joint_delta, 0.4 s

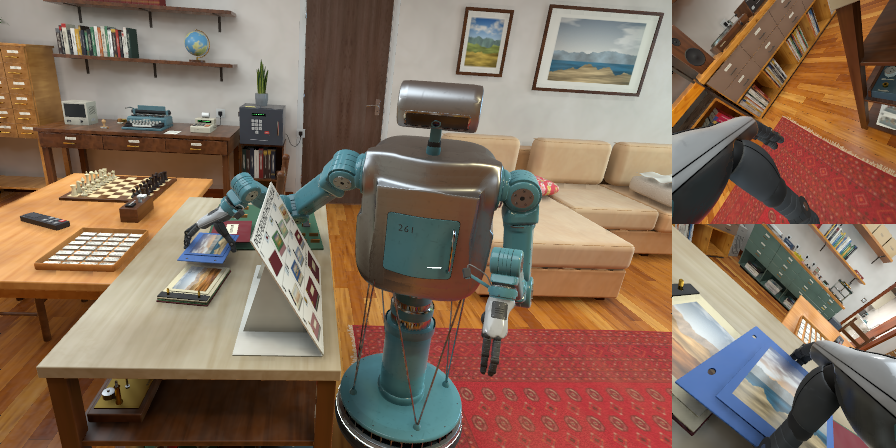R joints -23 37 60 131 26 -102 54, 256 -606 844, 0 -1 -100, 23 -97 1, 96, tips 15 -23 117, 21 118 116, 4 116 118. L joints 6 11 -13 144 1 -108 17, 368 195 760, -17 0 -99, -99 0 17, 96, tips 15 12 123, 21 -106 124, 4 -106 125. Torso joints 199. Base. Camera 1286 27 1388, -91 -22 -36, -26 96 6

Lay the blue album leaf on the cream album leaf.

R642636277437469432662500t500505502i500493503m500498501 L501500501502501498500500 B500500500
